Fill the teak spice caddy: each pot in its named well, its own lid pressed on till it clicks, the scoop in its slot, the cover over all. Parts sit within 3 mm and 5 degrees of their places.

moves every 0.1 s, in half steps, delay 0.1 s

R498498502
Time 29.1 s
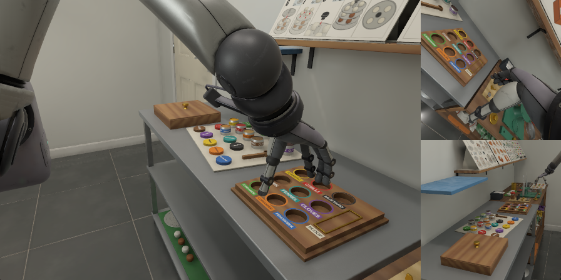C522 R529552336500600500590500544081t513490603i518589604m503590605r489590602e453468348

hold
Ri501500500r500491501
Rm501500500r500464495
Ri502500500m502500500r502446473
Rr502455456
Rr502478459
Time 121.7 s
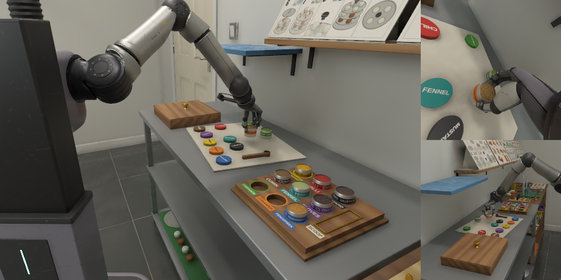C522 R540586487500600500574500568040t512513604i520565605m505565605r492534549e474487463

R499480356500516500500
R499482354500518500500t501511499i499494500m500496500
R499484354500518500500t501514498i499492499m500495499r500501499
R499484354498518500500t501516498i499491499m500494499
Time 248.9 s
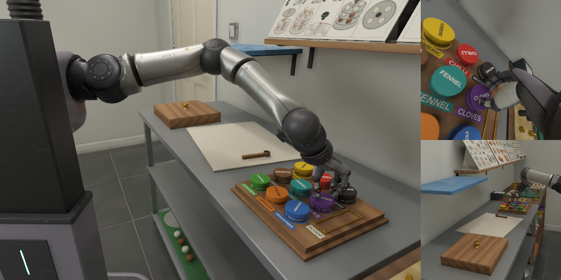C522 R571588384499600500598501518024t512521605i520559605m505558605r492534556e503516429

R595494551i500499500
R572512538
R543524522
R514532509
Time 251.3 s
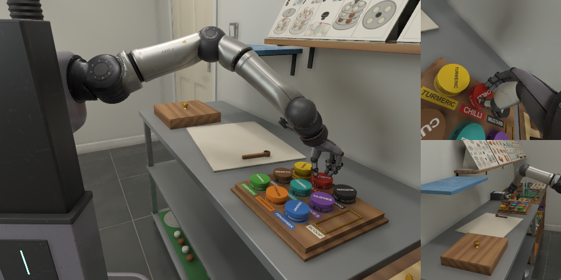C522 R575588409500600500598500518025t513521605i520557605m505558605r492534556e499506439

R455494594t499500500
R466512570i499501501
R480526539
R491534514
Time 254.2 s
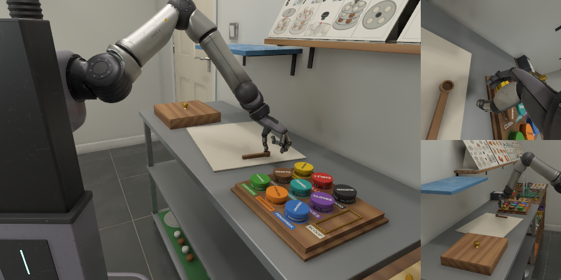C522 R551588448501600500593499463036t513515604i520564606m505564605r492534556e480488458

R494528576500538502500
R499530554500528502500
R500524530500516500500
hold
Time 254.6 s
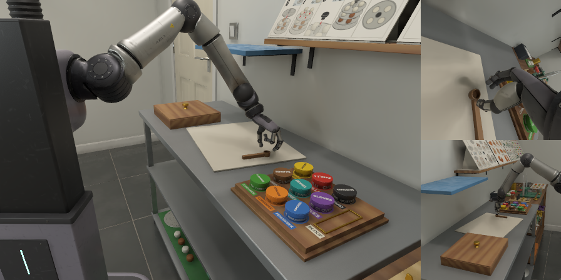C522 R550593460500600500583500445036t513515604i520564606m505564605r492534556e483492458

hold
hold
R498498500500500500500
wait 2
R498506498
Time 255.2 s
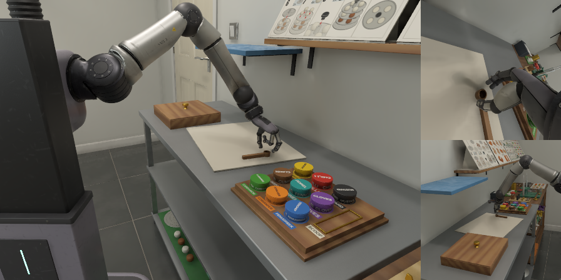C522 R550594461500600500582500443036t513515604i520564606m505564605r492534556e483493459

R498514498
R498520498
R498520498
hold
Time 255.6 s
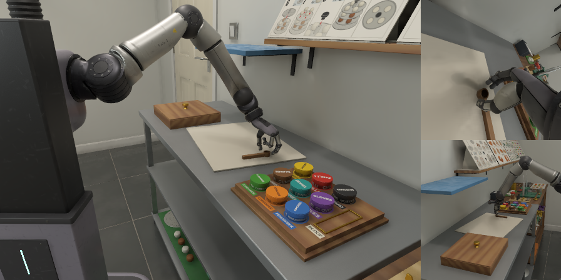C522 R550597461500600500582500443036t513515604i520564606m505564605r492534556e484495460

hold
R498500500
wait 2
Rt500508500i500490500m500492500
Rt500512500i500487500m500488500
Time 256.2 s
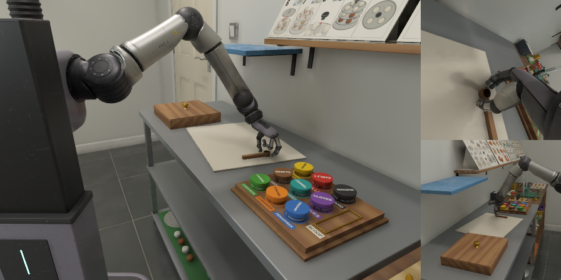C522 R550598461500600500582500443034t513516604i520562606m505563605r492534556e484496460

Rt500509500i500493499m500491500
Rt500505499i499497499m500498499r500500499
Rt500508498i499496498m500497498r500500497
Rt500509497m500496498
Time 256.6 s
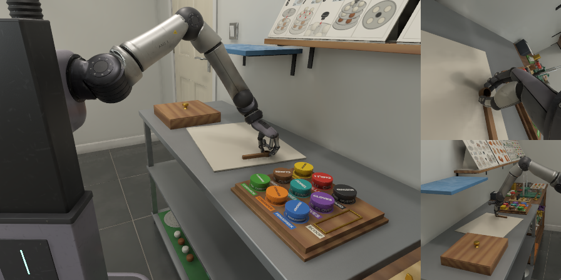C522 R550598460500600500582500443018t513524604i520554605m505556605r492534555e484496460

R498490498
R496474494t501508498r500500498e497482484
R489460481i499496499r500500498e489466479
R478452459500498500500r500500498e479454479
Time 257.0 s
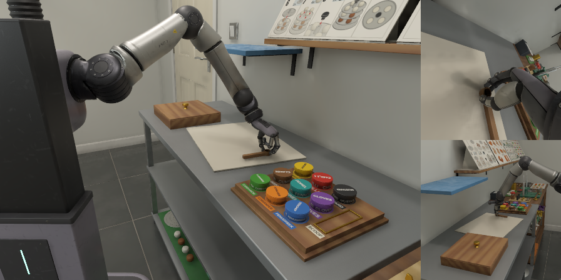C522 R550595460500600500582500443017t513525604i520553605m505555605r492534552e483493459

R466452432500496500500r500500498e469448484
R455456404e462448492
R450460382500494500500r500500498e458458500
R453464368
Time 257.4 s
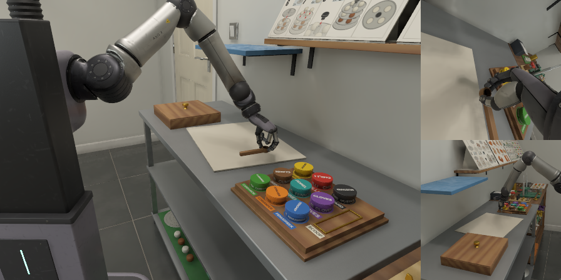C522 R544588447500600500584500445017t513525604i520553605m505555605r492534550e478485457

R461464362500494500500
R471466357500494500500r500501499
R485468357498494500500e509522518
R501476356498494500500e536534500
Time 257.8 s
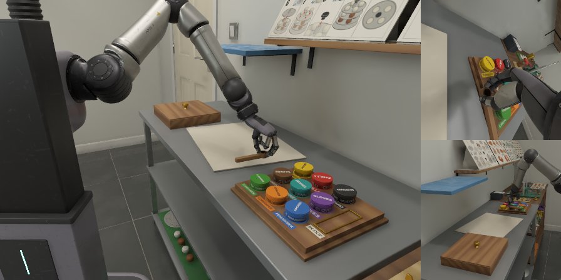C522 R540583425500600500585500448017t513525604i520553605m505555605r492535548e474485461

R519484357498494500500e557538475
R537490358500494500500r500501499e572538450
R555494365500494500500
R572496372500494500500
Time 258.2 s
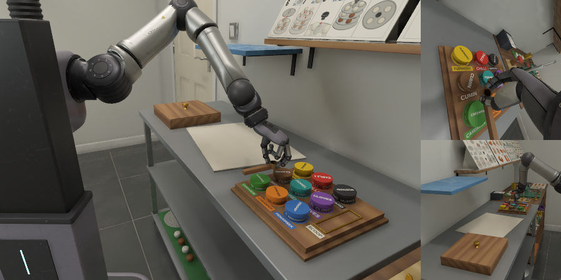C522 R545581403500600500587500451017t513525604i520553605m505555605r492536547e484490455

R586498381498494500500
R597498391498494500500
R607500400498494498500
R614500412498494498500
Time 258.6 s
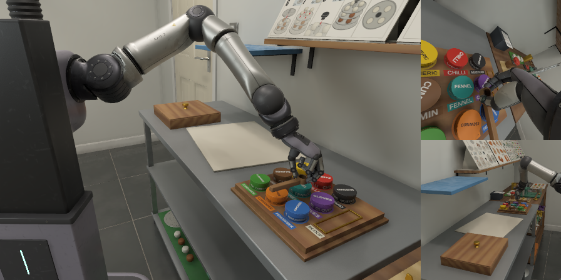C522 R559581385499600500589501454017t513525604i520553605m505555605r492536547e495499441

R610512424498494498500
R599528441500494498500
R576544458
R551550475
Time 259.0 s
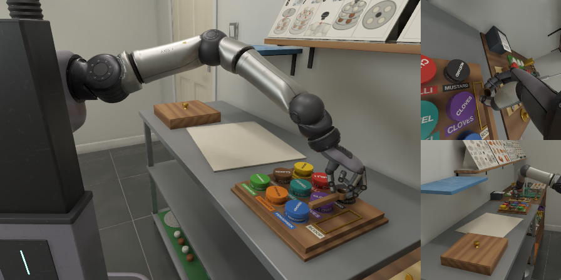C522 R576585374499600500590501457017t513525604i520553605m505555605r492536547e503514430

R527542489500498498500
R512526497
hold
hold
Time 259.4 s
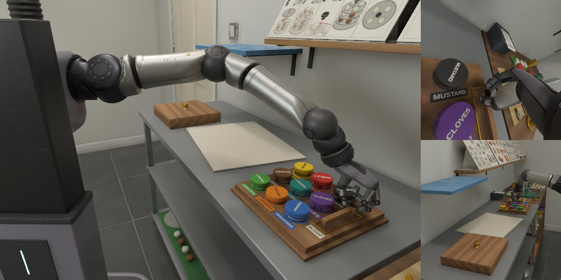C522 R579590372500600500591500458017t513525604i520553605m505555605r492536547e504520425

hold
hold
R498500504500500502500
R498500504500502502500
R498502504
